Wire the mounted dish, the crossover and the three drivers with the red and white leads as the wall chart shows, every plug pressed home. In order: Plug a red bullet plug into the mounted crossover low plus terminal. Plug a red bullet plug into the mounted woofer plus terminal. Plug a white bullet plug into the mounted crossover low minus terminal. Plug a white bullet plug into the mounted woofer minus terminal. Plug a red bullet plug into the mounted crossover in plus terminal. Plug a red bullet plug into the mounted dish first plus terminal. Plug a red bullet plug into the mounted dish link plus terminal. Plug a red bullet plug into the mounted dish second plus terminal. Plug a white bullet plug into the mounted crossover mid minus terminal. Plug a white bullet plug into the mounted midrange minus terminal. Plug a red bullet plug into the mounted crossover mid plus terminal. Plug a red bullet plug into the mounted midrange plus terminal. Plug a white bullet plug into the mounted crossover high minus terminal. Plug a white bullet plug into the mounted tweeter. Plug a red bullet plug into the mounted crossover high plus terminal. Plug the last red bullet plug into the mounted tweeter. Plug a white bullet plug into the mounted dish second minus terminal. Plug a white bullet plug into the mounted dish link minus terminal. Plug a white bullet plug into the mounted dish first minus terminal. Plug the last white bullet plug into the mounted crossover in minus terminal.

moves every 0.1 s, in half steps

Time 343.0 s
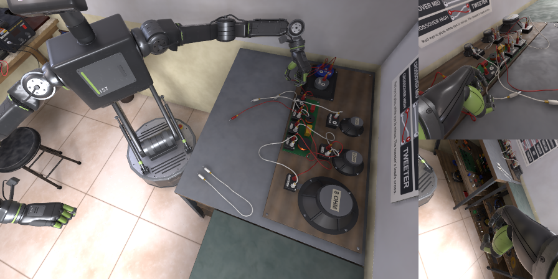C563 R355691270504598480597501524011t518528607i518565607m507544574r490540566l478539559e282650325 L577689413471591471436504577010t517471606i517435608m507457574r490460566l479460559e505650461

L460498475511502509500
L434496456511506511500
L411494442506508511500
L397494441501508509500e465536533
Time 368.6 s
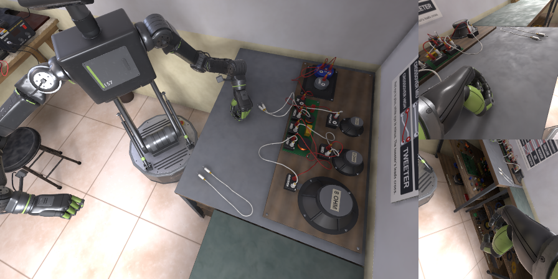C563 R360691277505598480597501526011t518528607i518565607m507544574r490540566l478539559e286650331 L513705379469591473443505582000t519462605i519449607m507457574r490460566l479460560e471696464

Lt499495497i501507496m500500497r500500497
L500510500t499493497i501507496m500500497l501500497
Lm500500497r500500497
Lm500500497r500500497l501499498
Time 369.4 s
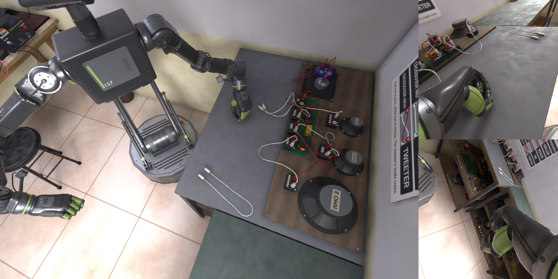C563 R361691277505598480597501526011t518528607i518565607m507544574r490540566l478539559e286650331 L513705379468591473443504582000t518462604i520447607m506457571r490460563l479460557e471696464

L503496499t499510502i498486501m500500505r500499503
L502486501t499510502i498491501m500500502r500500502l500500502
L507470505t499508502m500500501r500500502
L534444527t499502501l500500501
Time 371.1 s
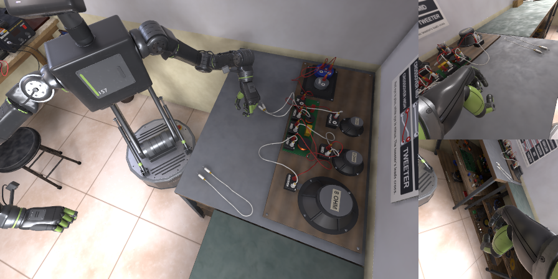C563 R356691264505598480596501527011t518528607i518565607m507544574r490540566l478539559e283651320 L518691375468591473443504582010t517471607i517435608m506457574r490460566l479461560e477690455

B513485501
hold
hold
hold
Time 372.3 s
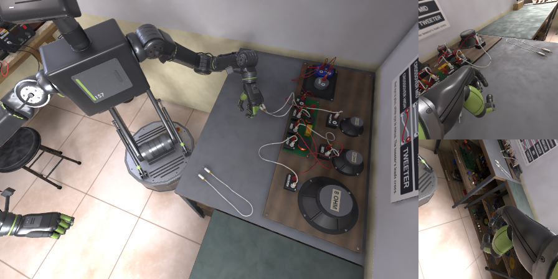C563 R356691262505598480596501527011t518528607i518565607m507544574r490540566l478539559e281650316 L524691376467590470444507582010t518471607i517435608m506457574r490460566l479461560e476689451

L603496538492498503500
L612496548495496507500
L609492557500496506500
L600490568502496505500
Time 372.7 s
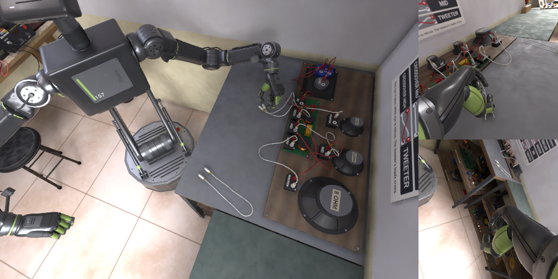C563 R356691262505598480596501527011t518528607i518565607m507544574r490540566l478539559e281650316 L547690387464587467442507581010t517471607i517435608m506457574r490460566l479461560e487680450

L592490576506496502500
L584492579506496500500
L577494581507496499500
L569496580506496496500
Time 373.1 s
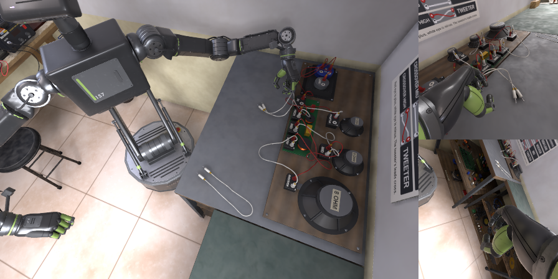C563 R356691262505598480596501527011t518528607i518565607m507544574r490540566l478539559e281650316 L565688404464588469440504580010t517471607i517435608m506457574r490460566l479461560e497667450

L560500572507498492500
L543506554508500490500
L528508533506500490500
L515506517
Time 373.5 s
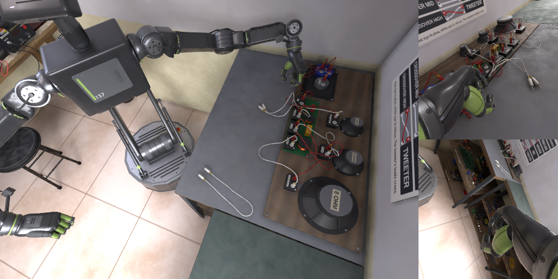C563 R356691262505598480596501527011t518528607i518565607m507544574r490540566l478539559e281650316 L573690414469591472440504580010t517471607i517435608m506457574r490460566l479461560e502657449

L506502507503500497500
hold
hold
hold
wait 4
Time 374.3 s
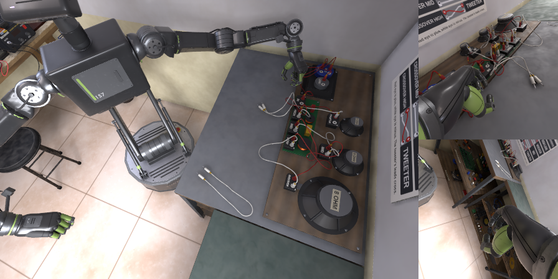C563 R356691262505598480596501527011t518528607i518565607m507544574r490540566l478539559e281650316 L574690414470591473440504580010t517471607i517435608m506457574r490460566l479461560e502656449

L496496499
hold
hold
hold
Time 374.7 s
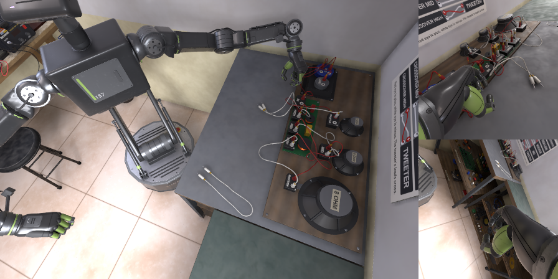C563 R356691262505598480596501527011t518528607i518565607m507544574r490540566l478539559e281650316 L573690414470591473440504580010t517471607i517435608m506457574r490460566l479461560e502657449

L480516481498500499500
L460532465
L451542461497500501500
L454538464
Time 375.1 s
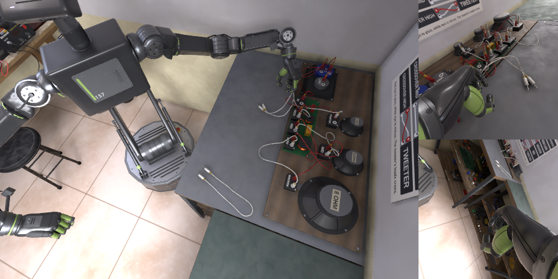C563 R356691262505598480596501527011t518528607i518565607m507544574r490540566l478539559e281650316 L567696408470591472440505580010t517471607i517435608m506457574r490460566l479461560e497667451

L467536474
L483534484
L493530495
L498524499t500495500i501505500
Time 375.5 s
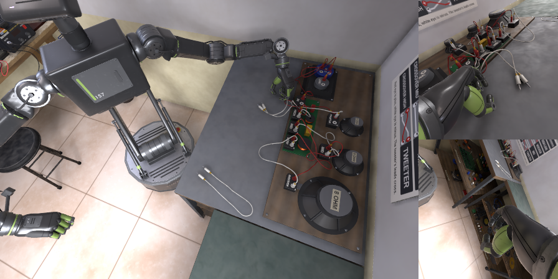C563 R356691262505598480596501527011t518528607i518565607m507544574r490540566l478539559e281650316 L562704405469591471440505580010t517471607i517435608m506457574r490460566l479461560e492673451

L498516499
L498508499i501505500
Li500505500
L501508498i500505500
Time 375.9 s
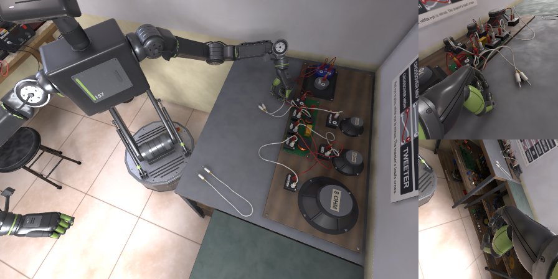C563 R356691262505598480596501527011t518528607i518565607m507544574r490540566l478539559e281650316 L562705405470591471440505580002t518466606i518441608m506457574r490460566l479461560e492673451

Lt499498501i500505500
Lt499497501i501505500
Lt499497501i501505500
Lt499497500i501505499
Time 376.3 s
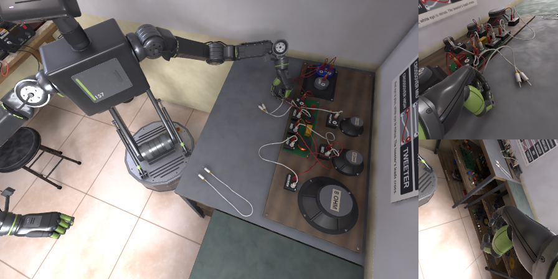C563 R356691262505598480596501527011t518528607i518565607m507544574r490540566l478539559e281650316 L562705405470591471440505580000t519464606i519447608m506457574r490460566l479461560e492673451

Lt499497501i501505499
Li500504499
Lt499497501
Lt498496501
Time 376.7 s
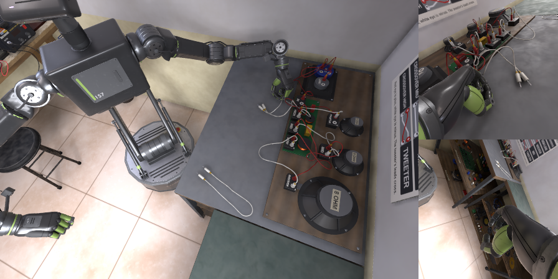C563 R356691262505598480596501527011t518528607i518565607m507544574r490540566l478539559e281650316 L562705405470591471440505580000t519462606i519451608m506457574r490460566l479461560e492673450

L499506497
L499504497t499496500
Lt499495500
hold
Lt499499499
Lt500496497i502506496m500500499r500500498l500500499
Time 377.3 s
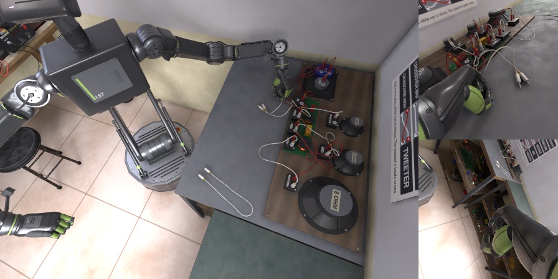C563 R356691262505598480596501527011t518528607i518565607m507544574r490540566l478539559e281650316 L562705405470591471440505580000t518461607i519450609m506457574r490460566l479461560e492673451

Lt500494496i502508494m500500498l500500498
L500502500t500496498i500504496m500500498
L500496500t499503501i498494499m499500500l501500500
L500494500t499510502i498486500m500500502r500500501l500500502
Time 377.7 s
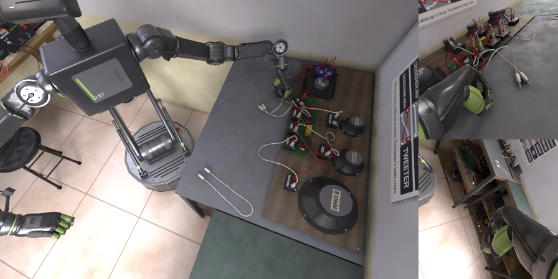C563 R356691262505598480596501527011t518528607i518565607m507544574r490540566l478539559e281650316 L562705405469591471440505580000t518460606i519449608m506457572r490460564l479461558e492674451

Lt499510501i498486500r500500502l500500502
L497486501t500508500
L501472503t500505500
L525446523500498500500t500502500
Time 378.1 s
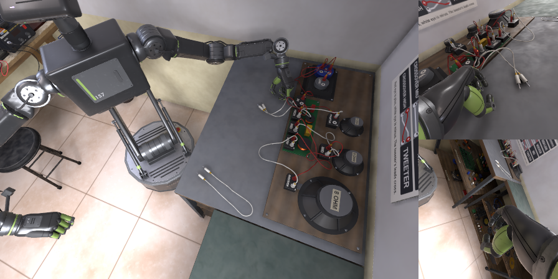C563 R356691262505598480596501527011t518528607i518565607m507544574r490540566l478539559e281650316 L562702405469591471440505580010t517471607i518435608m506457574r490460566l479461560e493673451

L555426546
L553434545t500499500
L527464528
L509488510
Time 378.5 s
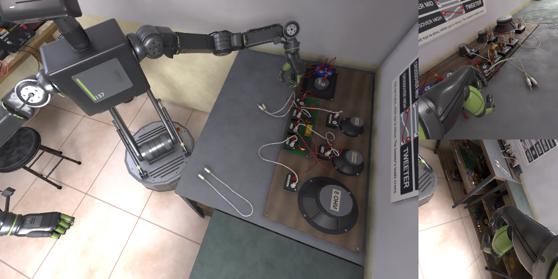C563 R356690262505598480596501527011t518528607i518565607m507544574r490540566l478539559e281650316 L571691413469591471439505579011t517471607i517435608m506457574r490460566l479461560e500660450

hold
L498498499
hold
hold
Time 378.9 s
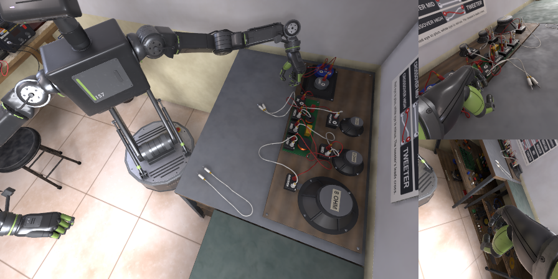C563 R356691262505598480596501527011t518528607i518565607m507544574r490540566l478539559e281650316 L572690413469591471439505579010t517471607i517435608m506457574r490460566l479461560e501659450

L483498489498504499500
L466500478498508499500
L441500463498512499500
L423500451498514499500
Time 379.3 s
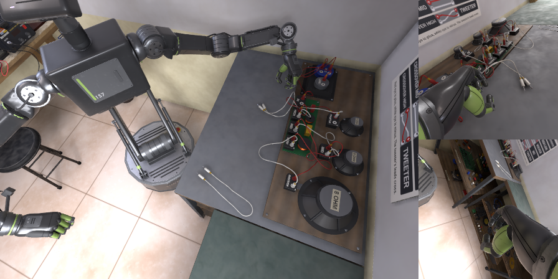C563 R356690262505598480596501527011t518528607i518565607m507544574r490540566l478539559e281650316 L565690409469591472443506582010t517471607i517435608m506457574r490460566l479461560e497665452

L408500444497512501500
L401498436499510502500
L394494436501510503500e453550509
L392492437501508503500e455544510
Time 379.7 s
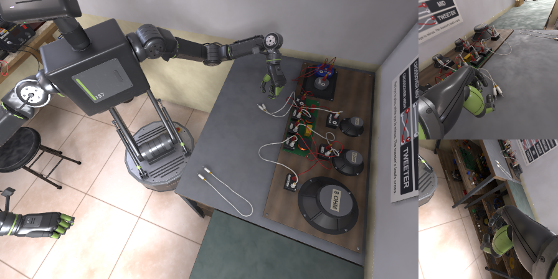C563 R356691262505598480596501527011t518528607i518565607m507544574r490540566l478539559e281650316 L544690397467591475450506586010t517471607i517435608m506457574r490460566l479461560e487678454

L390488442501502503500
L392488452503496503500
L421496470502490501500
L454508486500486500500
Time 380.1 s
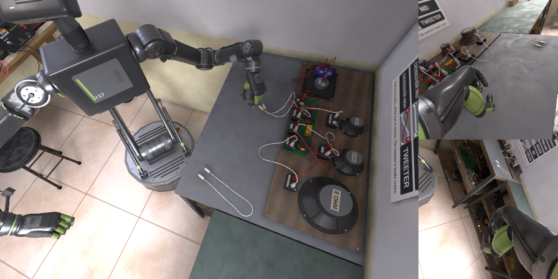C563 R356691262505598480596501527011t518528607i518565607m507544574r490540566l478539559e281651316 L524689387467591476448504585010t517471607i517435608m506457574r490460566l479461560e477686456

L481508494498490499500
L494504498
hold
hold
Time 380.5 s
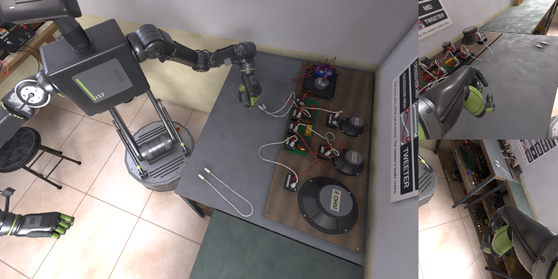C563 R356691262505598480596501527011t518528607i518565607m507544574r490540566l478539559e281651316 L521690387469591474444504583010t517471607i517435608m506457574r490460566l479461560e473689456

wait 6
L502500501
hold
hold
hold
L484516487500498500500
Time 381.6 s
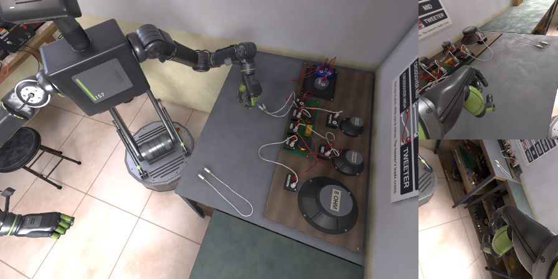C563 R356691262505598480596501527011t518528607i518565607m507544574r490540566l478539559e281651316 L521690387469591474444504583010t517471607i517435608m506457574r490460566l479461560e473688456

L467536474499498502500
L461544469
L464542472
L473540481
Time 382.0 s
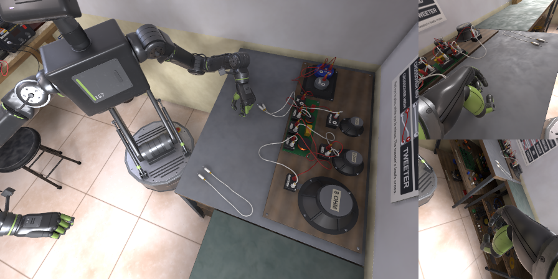C563 R356691262505598480596501527011t518528607i518565607m507544574r490540566l478539559e281651316 L514698381468591473443504582010t517471607i517435608m506457574r490460566l479461560e467693455

L487538490
L497530497
L500524500t500495500i500505500
L500516500
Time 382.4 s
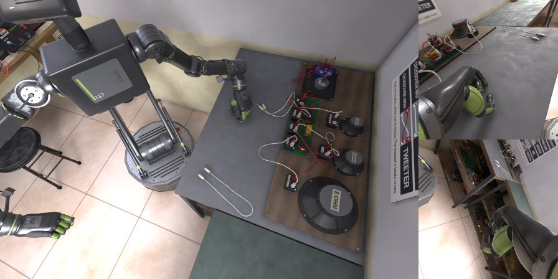C563 R356691262505598480596501527011t518528607i518565607m507544574r490540566l478539559e281651316 L512705379468591473443504582009t518470606i518436608m506457574r490460566l479461560e463695455

L500514500i501505500
Li501505500
Li501505500
Lt498499501i500505500
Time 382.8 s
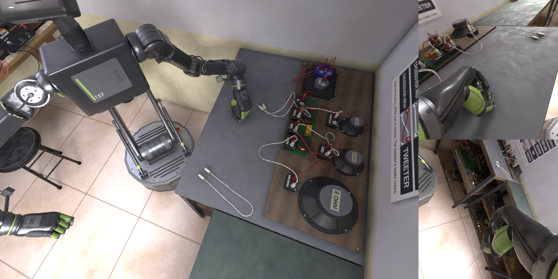C563 R355691262505598480596501527011t518528607i518565607m507544574r490540566l478539559e281651316 L512705380468591473443504582002t519466605i519443608m506457574r490460566l479461560e462695455

Lt498497501i500505500
Li500505500
Lt499497501
Lt499497501
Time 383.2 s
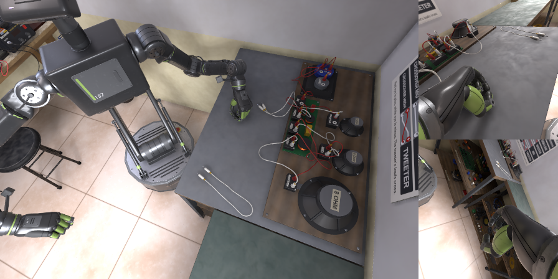C563 R355691262505598480596501527011t518528607i518565607m507544574r490540566l478539559e281651316 L512705379469591473443505582000t519464605i519448607m507457574r490460566l479461560e462695455

Lt499497501
hold
L500508500t498501501
Lt499498499i501504498m500500498r500500498l500500498
Lt499495497i501507496m500500497r500500497l501500497
Lt500493497i502508496m500500497
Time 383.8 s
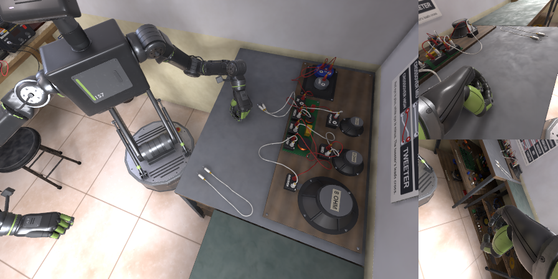C563 R356691262505598480596501527011t518528607i518565607m507544574r490540566l478539559e281651316 L512705379468591473443504582000t519462604i519450607m507457572r490460564l479461558e462695455

Lm500500497r500500497l501499497
Lm500500497r500500497
L502506501l500500498
L502502501t499497499i500502498m499500500r499500500l501500500
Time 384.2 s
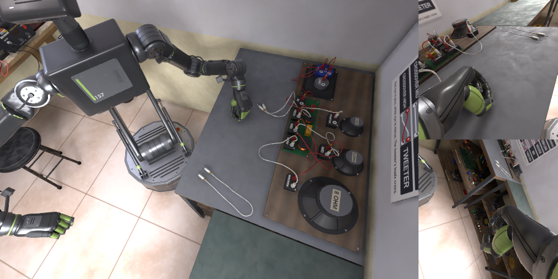C563 R356691262505598480596501527011t518528607i518565607m507544574r490540566l478539559e281651316 L512705379468591473443504582000t519462605i519450607m507457569r491460561l479460555e462695455

L502498501t499504502i499492500m500500502r500500502l500500502
Lt499508502i498486501m500500502l500500502
L500496500t499510503i498486501m500500502r500500502
L500486500t499510503i499492501m500500502r500500502l500500502
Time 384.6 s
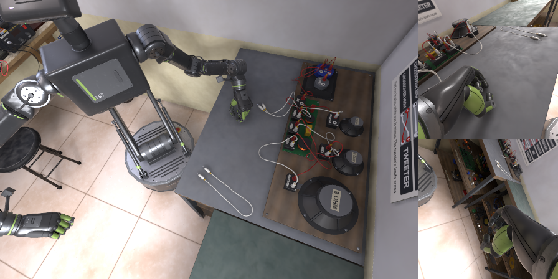C563 R356691262505598480596501527011t518528607i518565607m507544574r490540566l478539559e281651316 L512705379468591473443504582007t518469607i518436608m506457571r490460563l479460557e463695455

L507470505t499508502m500500502r500500502
L534444527t499502499m500500503r500500502l500500502
L560426548t500499499
L551442540t500498499l500501501
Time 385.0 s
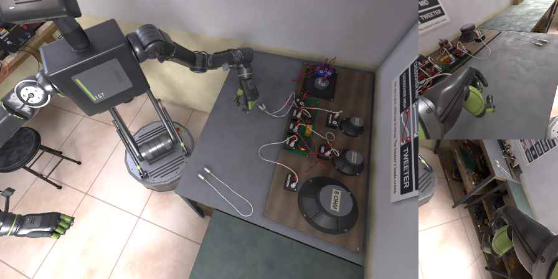C563 R356691262505598480596501527011t518528607i518565607m507544574r490540566l478539559e281651316 L521692386468591473443504582012t517473607i518435608m506457574r490460566l479460559e470690456

L527470519
L509490506
Lt500499500
hold
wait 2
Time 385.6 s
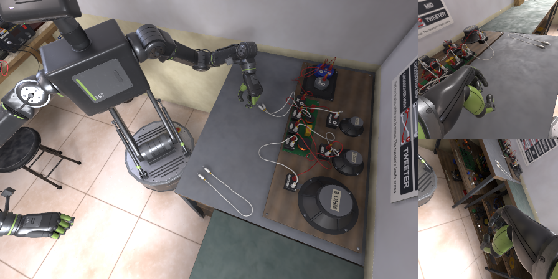C563 R356691262505598480596501527011t518528607i518565607m507544574r490540566l478539559e281651316 L522691388468591473443504582010t517471607i518435608m506457575r490460566l479461560e473688457

B499502505
B498508519
B496515536
B495519546
